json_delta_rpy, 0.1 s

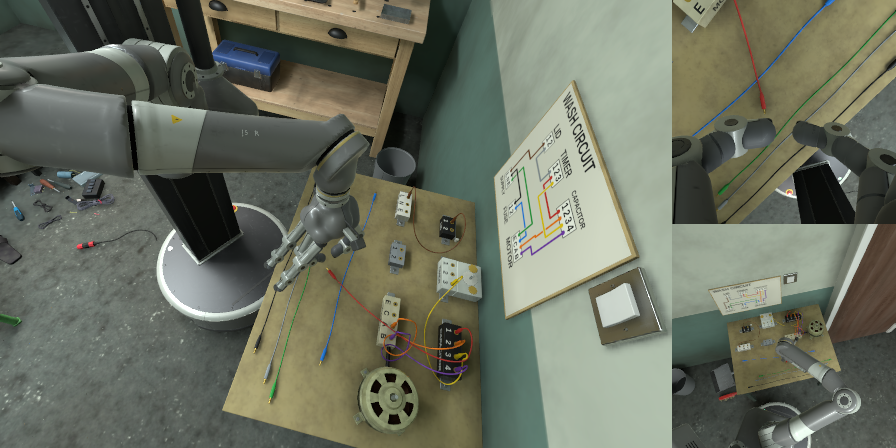R 527 51 150, 17 -11 -98, -31 -95 5, 14, tips 0 -20 158, 30 125 157, 0 18 160, -30 123 158. Base. Camera 706 -200 760, -31 45 -84, 71 70 11

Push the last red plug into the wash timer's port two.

{"arm": {"position": {"x": 2.9, "y": 4.0, "z": -19.0}, "rotation": {"roll": -0.6, "pitch": 0.3, "yaw": 0.9}}}
